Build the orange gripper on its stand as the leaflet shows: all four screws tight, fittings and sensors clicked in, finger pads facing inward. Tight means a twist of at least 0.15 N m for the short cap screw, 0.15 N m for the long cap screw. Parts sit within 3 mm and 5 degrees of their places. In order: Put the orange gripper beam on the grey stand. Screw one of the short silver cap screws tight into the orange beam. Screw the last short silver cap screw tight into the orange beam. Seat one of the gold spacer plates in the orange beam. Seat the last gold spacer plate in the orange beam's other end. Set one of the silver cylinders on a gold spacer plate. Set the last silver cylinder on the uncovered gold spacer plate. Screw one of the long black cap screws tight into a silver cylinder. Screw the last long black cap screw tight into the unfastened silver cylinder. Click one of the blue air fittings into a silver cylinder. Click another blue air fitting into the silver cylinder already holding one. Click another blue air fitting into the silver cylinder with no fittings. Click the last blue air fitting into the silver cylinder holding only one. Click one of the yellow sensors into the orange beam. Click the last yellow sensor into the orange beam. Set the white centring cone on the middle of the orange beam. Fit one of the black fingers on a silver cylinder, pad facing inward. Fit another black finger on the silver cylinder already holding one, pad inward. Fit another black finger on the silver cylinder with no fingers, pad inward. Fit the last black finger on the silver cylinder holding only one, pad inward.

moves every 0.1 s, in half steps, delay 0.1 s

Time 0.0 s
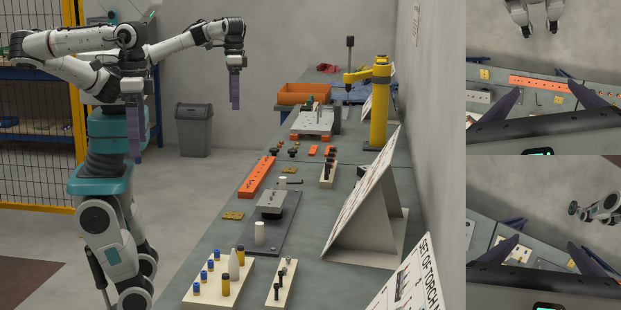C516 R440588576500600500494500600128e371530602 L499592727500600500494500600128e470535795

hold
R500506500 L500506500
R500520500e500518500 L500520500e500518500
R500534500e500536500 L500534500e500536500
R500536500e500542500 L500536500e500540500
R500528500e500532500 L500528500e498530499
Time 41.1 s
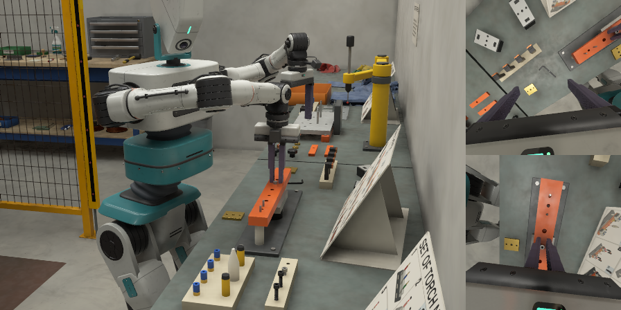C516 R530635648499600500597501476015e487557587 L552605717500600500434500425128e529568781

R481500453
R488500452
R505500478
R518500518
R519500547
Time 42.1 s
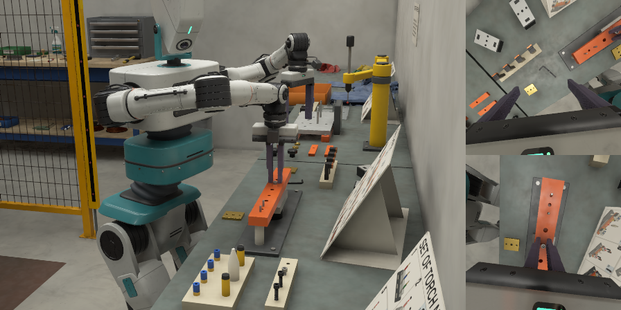C516 R529635645501600501597499476016e486556585 L552606717500600500434500425128e529568782

R503502473
R516502513
R519500547
R510500548
R496500526
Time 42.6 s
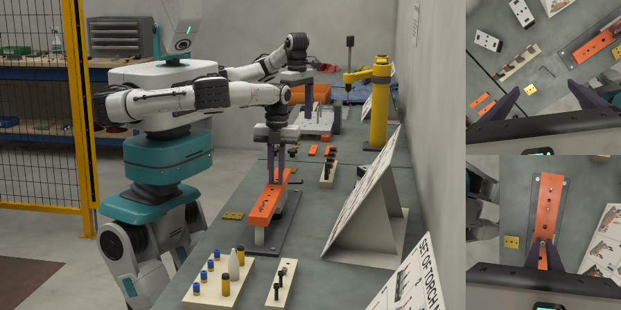C516 R529635646499600500597501476015e486557585 L552605717500600500434500425128e529568781

R483500484
R480498455
R488498460
R498500469 L496496494
R496500472
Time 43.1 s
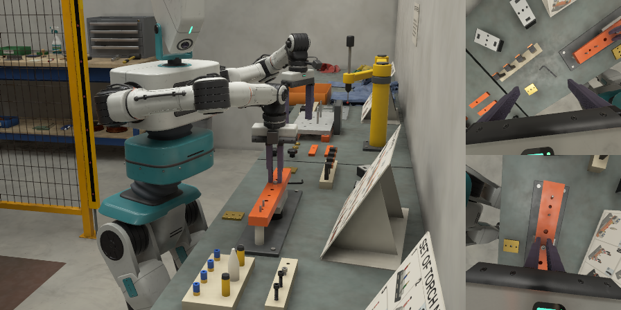C516 R529635648502600505597499477015e485557582 L552606718500600500434500425128e529568782

hold
R501500503 L501502503
hold
hold
R501500498500500500485
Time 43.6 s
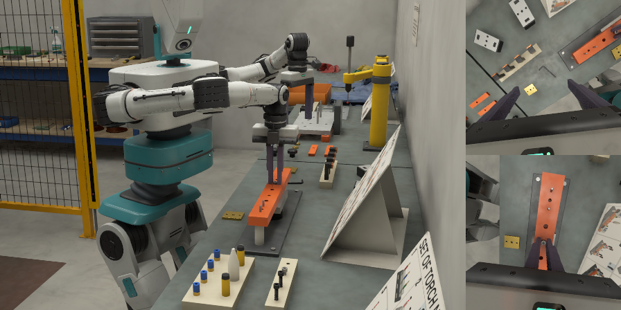C516 R529635644500600501597500475015e485557583 L552605717500600500434500425128e529568781

hold
R500500500
hold
hold
hold
hold
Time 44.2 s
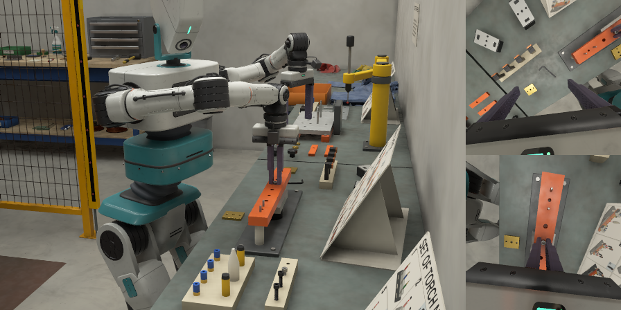C516 R529635644500600501597500475012e485557583 L552605717500600500434500425128e529568781

hold
R500498500500546500500
R500498500499592502500e498480506
R500498500499606502500
R500496500500608500500
R500496500500610500500
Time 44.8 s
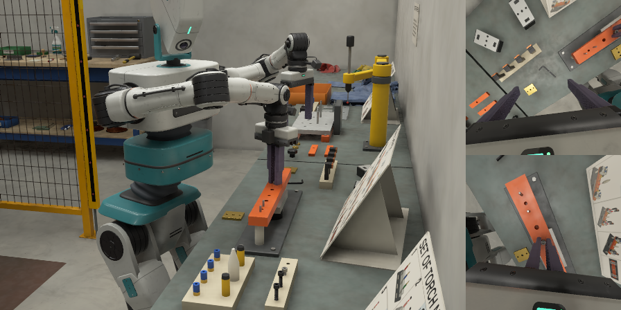C516 R529635644499600500562500422013e485554584 L552605717500600500434500425128e529569781

R500496500500610500500
R500496500498608499500
R500496500498608499500
R500498500500610500500
R500498500500610500500
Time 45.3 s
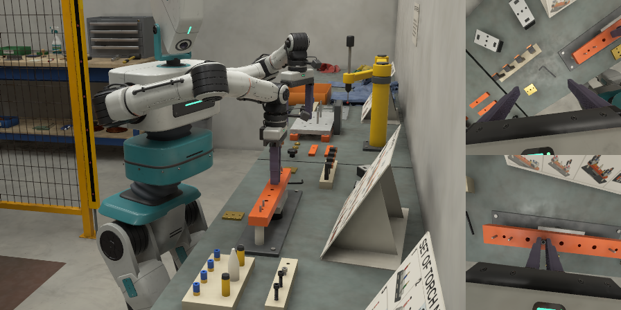C516 R529635644500600500464500407013e484549586 L552605717500600500434500425128e529569781

R500498500500608500500
R500498500500600500500
R500498500500562500500
R500498500499522502500
hold
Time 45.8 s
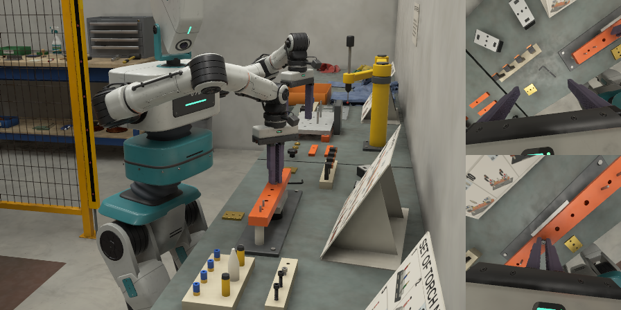C516 R529635644500600500408500461011e484544588 L552605717500600500434500425128e529569781

R500498500500502500500
hold
R500498500500502500519
hold
hold
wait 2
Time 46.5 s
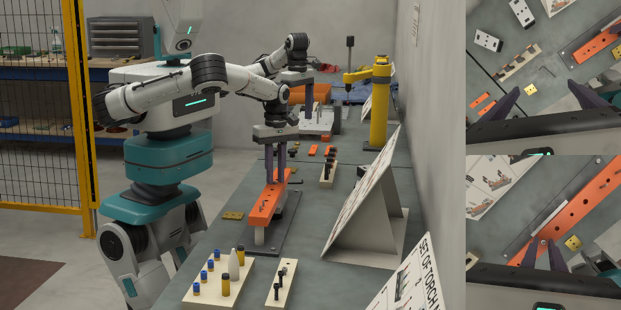C516 R529634644500600500408500462030e484544588 L552605717500600500434500425128e529569781

hold
R501482498500498500500
R499464493
R497460466500494500500
R498468436500490500500
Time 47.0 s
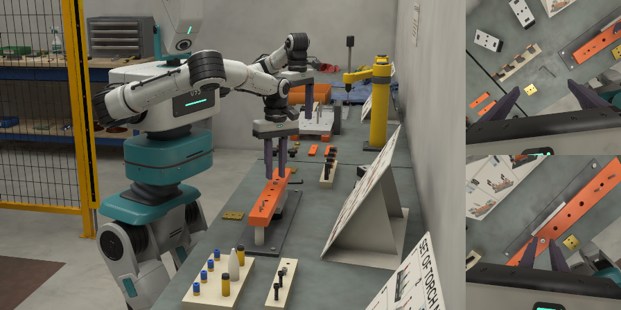C516 R529629643500600500408500461030e483543587 L552605717500600500434500425128e529569781

R499486413500486500500
R498504402500484500500e463504439
R497512397499484502500e460508440
R499512398500482500500
R497514397500482500500
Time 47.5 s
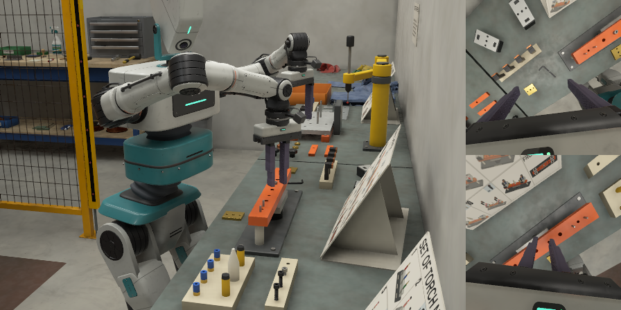C516 R528628617500600500415500448030e473542572 L552605717500600500434500425128e529568781

R497514399499482502500
R499514400497480501500
R499514400498480499500
R497514399500482500500
R497514397500482500500
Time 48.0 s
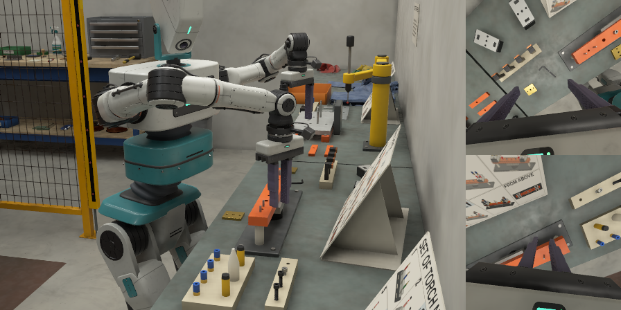C516 R527632589500600501426500433030e462548559 L552605717500600500434500425128e529568782

R499514398498480499500
R499514400498480499500
R499514400498482499500
R499516400498482499500
R499516400500482500500e490516492
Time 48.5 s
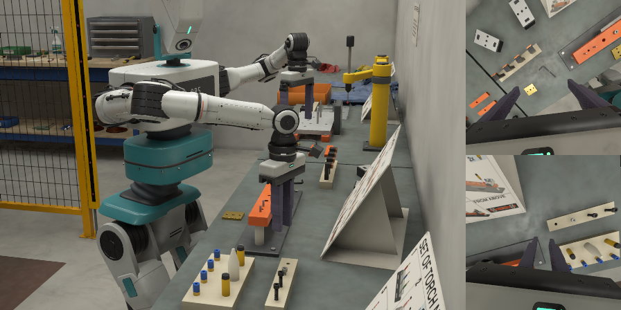C516 R527636560500600500439500421030e454554551 L552605717500600500434500425128e529568782

R498520402500484500500
R498532410498486499500
R498546428498488499500
R500546459498492499500
R502536486498496499500
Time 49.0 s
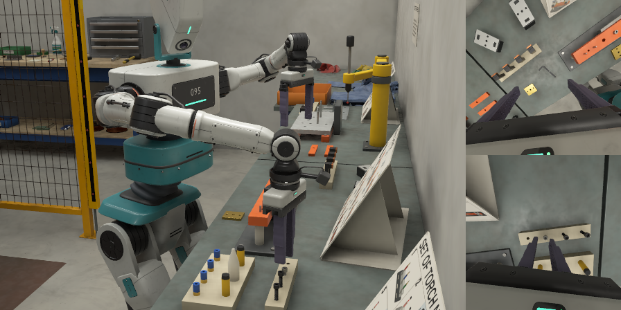C516 R526645536500600501451501413030e454562550 L552605717500600500434500425128e529568781

R503524499
R501514503
R502506501
R500504500
R500502500
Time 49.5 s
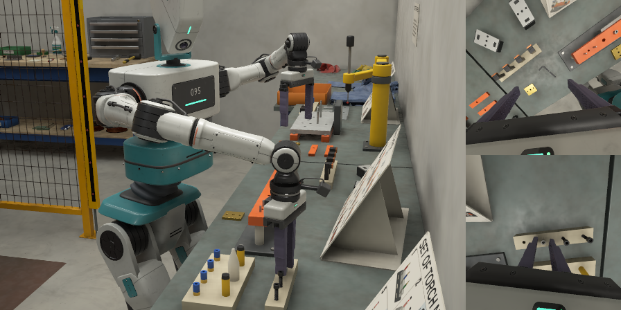C516 R526650536500600500452500412030e455565550 L552605717500600500434500425128e529568781

hold
hold
R500500500500500500470
hold
hold
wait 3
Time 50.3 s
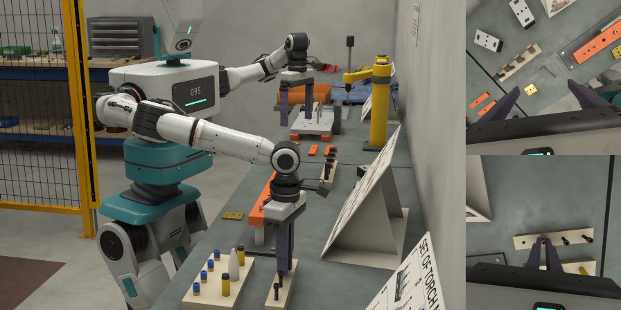C516 R526650536500600500452500412012e454565550 L552605717500600500434500425128e529568781

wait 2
R500480500
R501458503500498500500
R499440517500486500500
R496432535500472500500
R498440562500460500500
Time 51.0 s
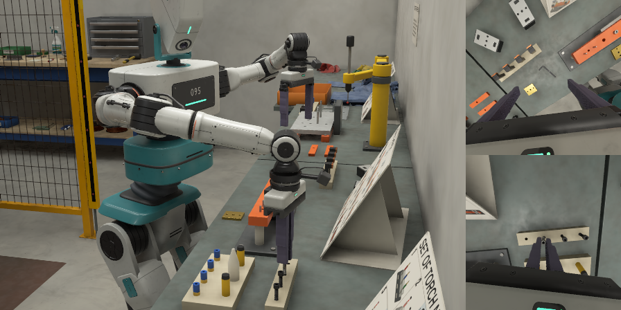C516 R526642537500600500456500410012e453561550 L552605717500600500434500425128e529568781

R497458585501450503500
R496470598501442503500
R494474602502438501500e501474507
R494476602502436501500
R497476601502436501500
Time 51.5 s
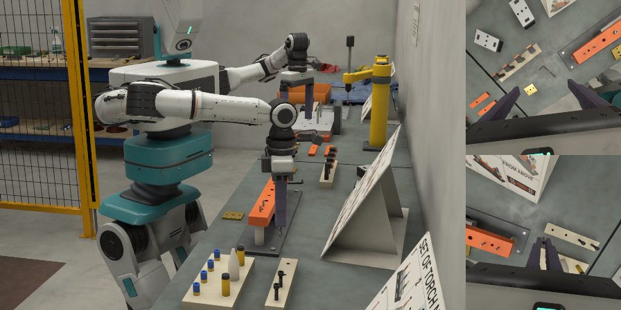C516 R525630560500600499504499400012e451553550 L552605717500600500434500425128e529568781

R497476601502436501500
R494476602502434501500
R494476602502434501500
R495476600502436501500
R495476600502438501500
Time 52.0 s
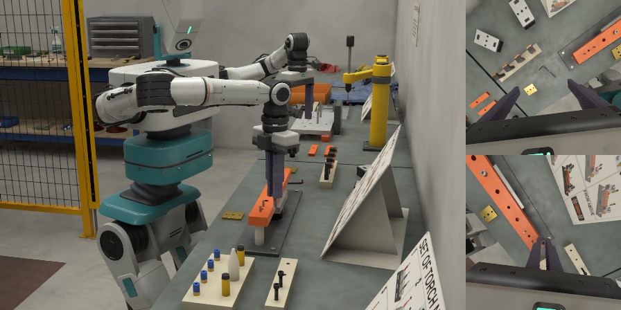C516 R524623589500600500563500422012e457549555 L552605717500600500434500425128e529568781

R495478600500442500500e539484536
R496486598500446500500e541484541
R497498590502452501500
R496516561502466501500
R498526530502480501500
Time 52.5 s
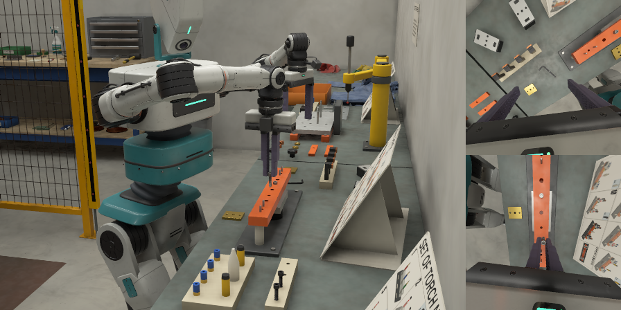C516 R523619616500600499594500467012e468546565 L552605717500600500434500425128e529569781

R501522509
R502514501501498498500
R500508500
hold
hold
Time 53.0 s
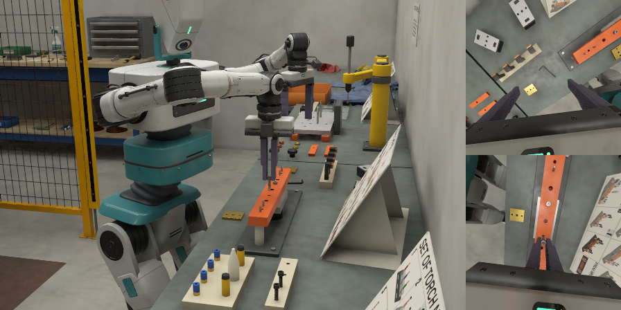C516 R523624620500600500597500476012e470548566 L552605717500600500434500425128e529568781

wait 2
R500506500
R500512500
R500514500
R500514500
R500514500
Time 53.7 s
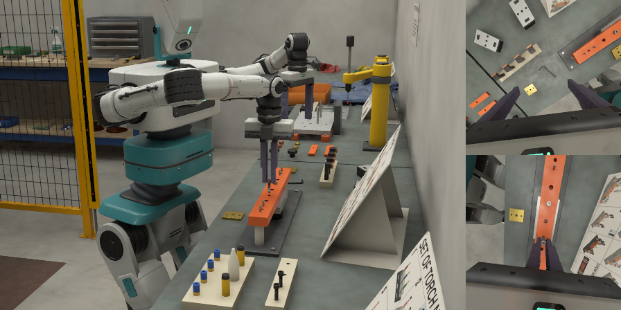C516 R523626620500600500597500476012e471549566 L552605717500600500434500425128e529569781

R500514500
hold
hold
hold
R500500500
R500504500
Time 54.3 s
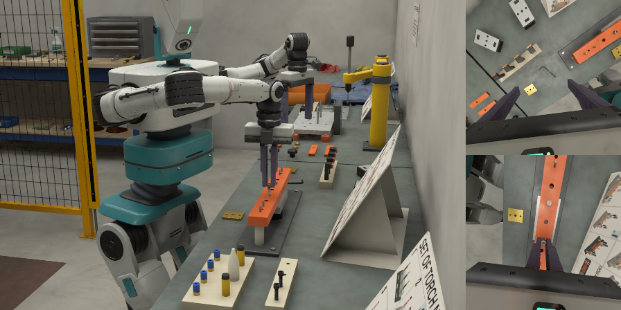C516 R523628620500600500597500476012e471551566 L552605717500600500434500425128e529569781

R500518500
R500532500
R500528500
R500516500
hold
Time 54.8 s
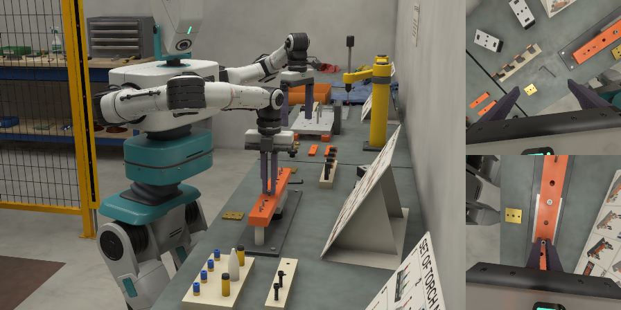C516 R523634620500600500597500476012e472553566 L552605717500600500434500425128e529569781

hold
R500504500499500502510
R499504502499500502503
R499506493500500500500
R499508476
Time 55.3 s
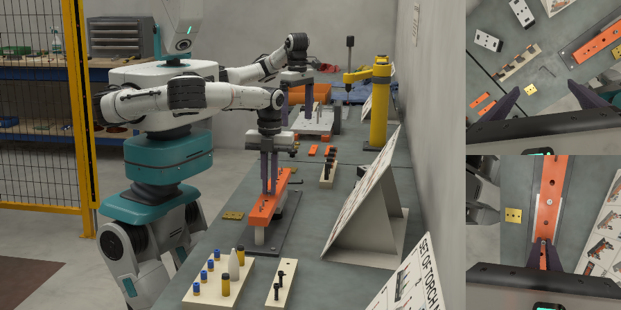C516 R523634620500600499597500476015e472553566 L552605717500600500434500425128e529568781

R505504487
R515500526
R515500543
R502498536
R488498504
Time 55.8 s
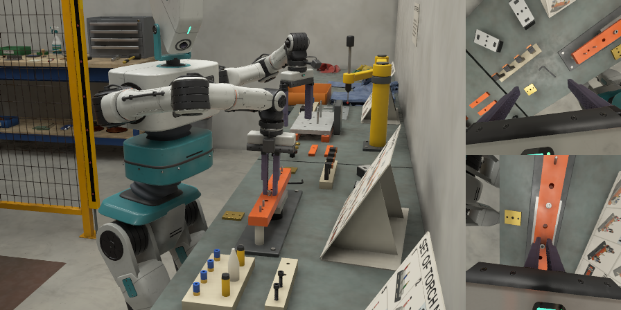C516 R524635623499600499597501476015e474554568 L552605717500600500434500425128e529569781

R479500467
R481500451
R496500464
R510500498e506496507
R520500534
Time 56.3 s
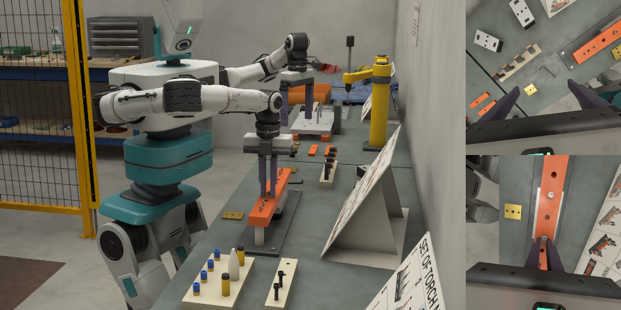C516 R522635616500600500597500476015e470554563 L552605717500600500434500425128e529569781

R516500550
R502500538
R488498504
R479498463
R484500456
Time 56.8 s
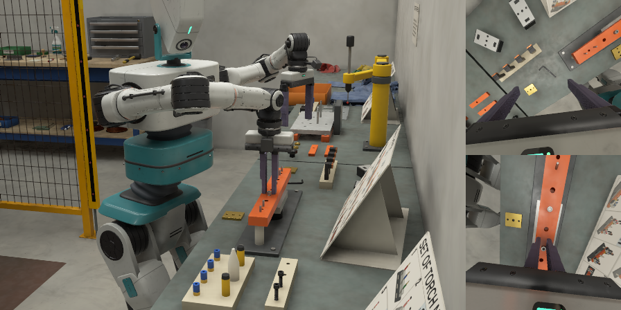C516 R523635623501600500597499476017e474554568 L552606717500600500434500425128e529568782

R496500490
R505500513
hold
hold
hold
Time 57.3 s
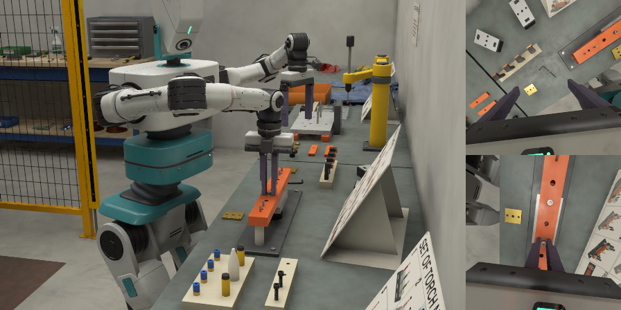C516 R523635620500600500597500476015e472554566 L552605717500600500434500425128e529568781

hold
R501500483
R501500472
R509500504
R517500537
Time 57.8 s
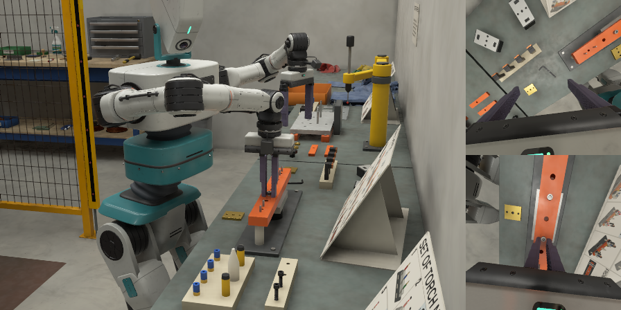C516 R522635617500600500597500476016e471554564 L552605717500600500434500425128e529568781

R509500545
R494498524
R482498486
R480500455
R489500454
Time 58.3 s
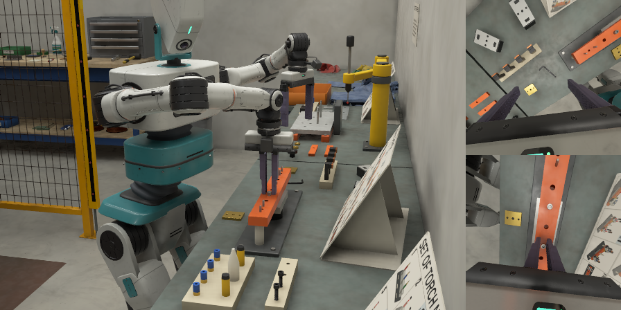C516 R523635621501600500597499476016e473554567 L552606717500600500434500425128e529568782

R504500480
R516500518e519496521
R519502547e532492537
R509500545e523496527
R493498521
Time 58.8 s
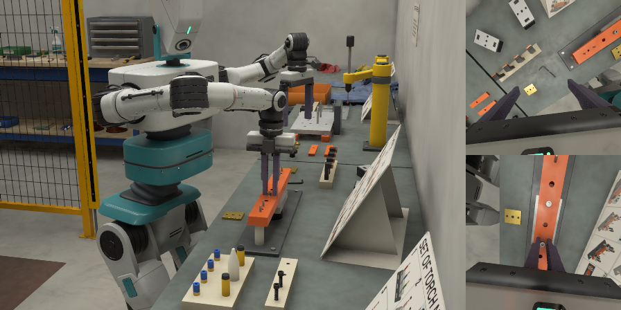C516 R524635622499600499597501476016e474554568 L552605717500600500434500425128e529568781

R481500483
R480500455
R488502452
R503500477
R516500518
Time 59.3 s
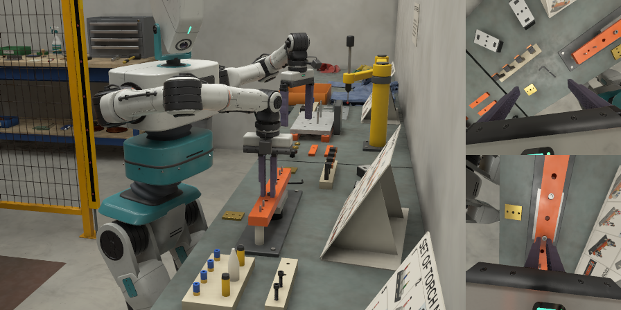C516 R522635616500600500597500476015e470554564 L552605717500600500434500425128e529568781

R519500547
R510500548
R495500522
R481500483
R480500455
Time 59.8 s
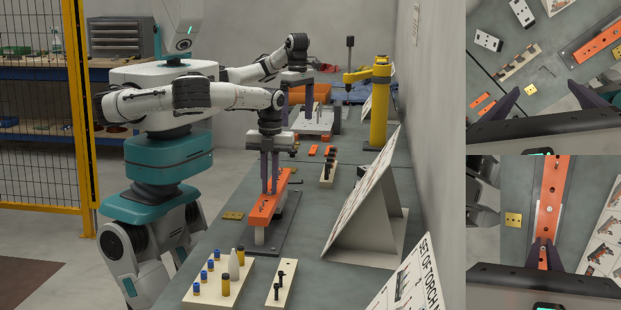C516 R523635624500600500597500476016e475554568 L552606717500600500434500425128e529568781

R488500452
R503500477
R515500515
R520500545
R509500545
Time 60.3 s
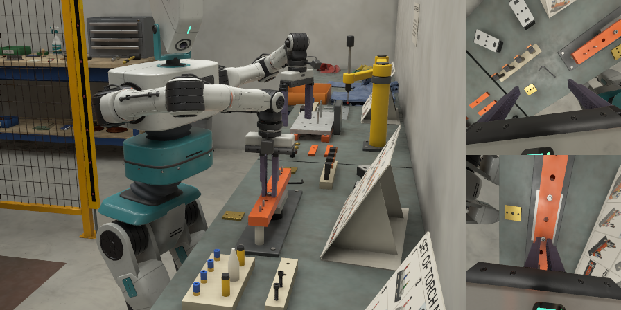C516 R523635619499600500597501476016e471554565 L552605717500600500434500425128e529568781

R493500521
R481500483e480490481
R480500455
R487500449
R503500473
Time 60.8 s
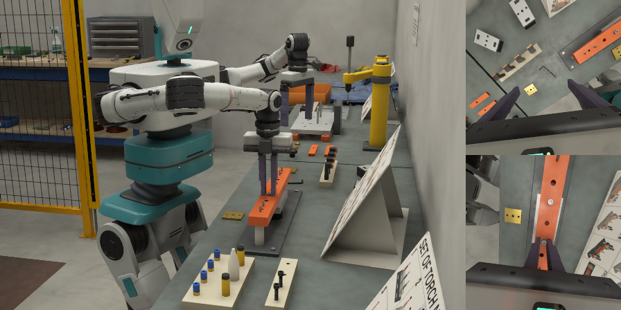C516 R522635618502600501597499476016e471553565 L552606717500600500434500425128e529568782

R516500513
R518502544
R508500542
R493498521
R481500483
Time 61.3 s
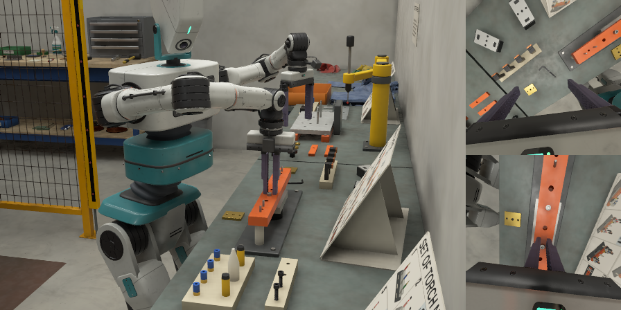C516 R523635623500600500597500476015e474554568 L552606717500600500434500425128e529568781

R479500457
R487502469
R503502499
R505502509
hold
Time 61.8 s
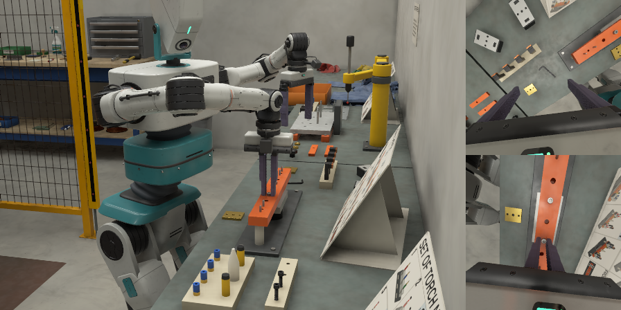C516 R522635619500600500597500476015e472554565 L552605717500600500434500425128e529568781

hold
R500500500
R500500500500500500485
hold
R500500500
hold
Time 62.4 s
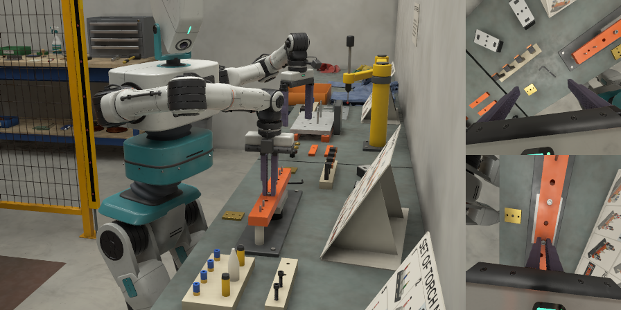C516 R523635620500600500597500476012e472554566 L552605717500600500434500425128e529568781

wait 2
R500498500500546500500
R500498500500592500500e498484504
R498498499500608500500
R499496502500610500500
R499496502500608500500
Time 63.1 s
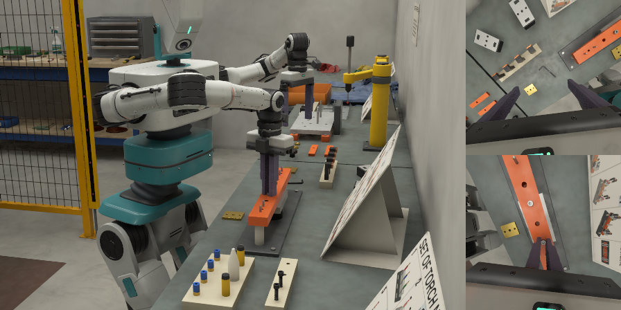C516 R523635620500600500570500428013e472552567 L552605717500600500434500425128e529568781

R499496502500608500500e497476507
R499496502501608498500
R499498502500610500500
R500498500500610500500
R502498501500608500500
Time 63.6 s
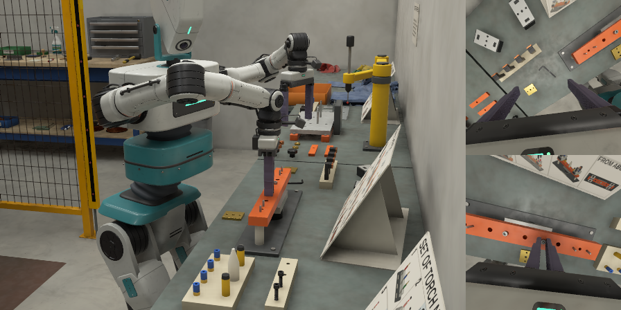C516 R522635620500600500473500404013e472546569 L552605717500600500434500425128e529569781

R500498500500608500500
R500498500500600500500
R500498500500564500500e500480511
hold
hold
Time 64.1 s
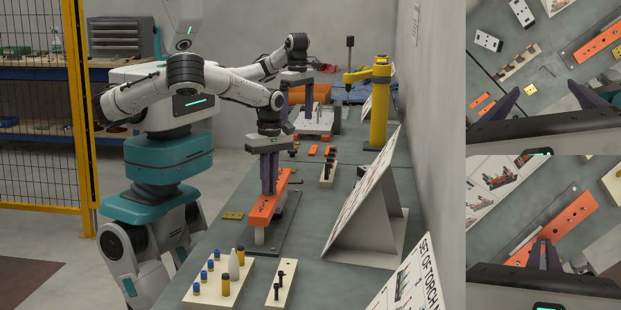C516 R523635620500600500408500460012e472541571 L552605717500600500434500425128e529568781

hold
hold
hold
R500496500
hold
hold
R500496500500502500518
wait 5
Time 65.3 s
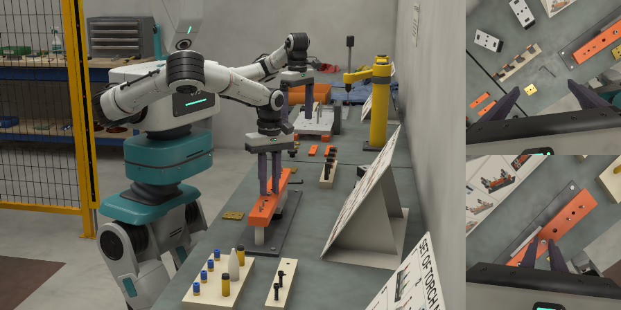C516 R523634620500600500408500462030e471541571 L552605717500600500434500425128e529568781

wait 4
R499502502
hold
R498502499
hold
hold
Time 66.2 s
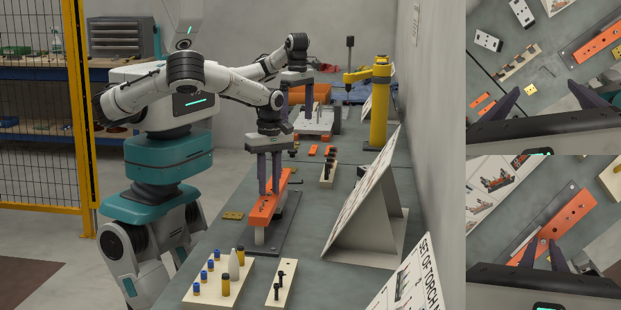C516 R522634620500600500408500462030e472541571 L552605717500600500434500425128e529568781

R500480500500498500500 L499516513500496500460
R494464498 L497534527500492500460
R472474484498492499500 L496552542500486500460
R444496468500484500500 L494568550500480500460
R427516457500478500500 L494578556500476500479
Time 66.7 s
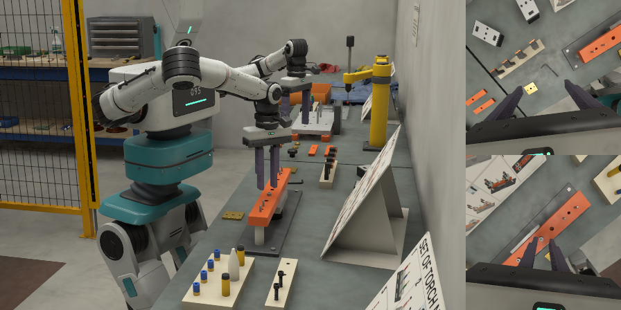C516 R520630619500600500409500459030e468538569 L552613722500600500439500421101e521570786

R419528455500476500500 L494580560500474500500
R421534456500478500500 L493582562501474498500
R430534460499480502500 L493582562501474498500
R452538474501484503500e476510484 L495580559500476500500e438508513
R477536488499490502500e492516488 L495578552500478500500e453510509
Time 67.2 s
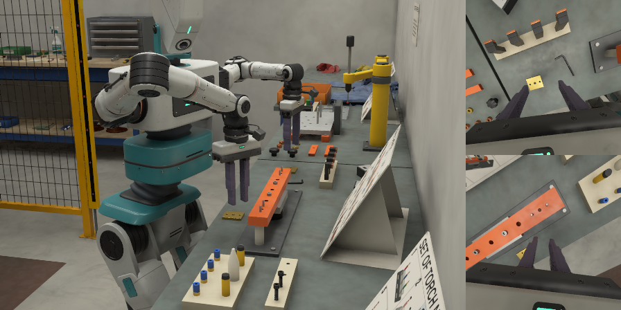C516 R499637607501600500419501441030e452541555 L550635739500600500460500409080e499570794

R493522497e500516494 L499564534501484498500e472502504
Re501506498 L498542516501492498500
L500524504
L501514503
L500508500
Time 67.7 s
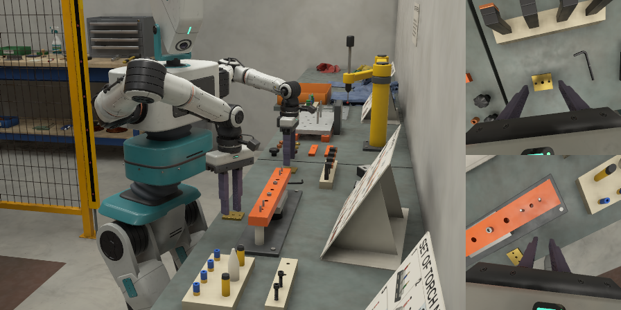C516 R496642605500600500422500437030e451543554 L549651747500600500471500404080e493571796

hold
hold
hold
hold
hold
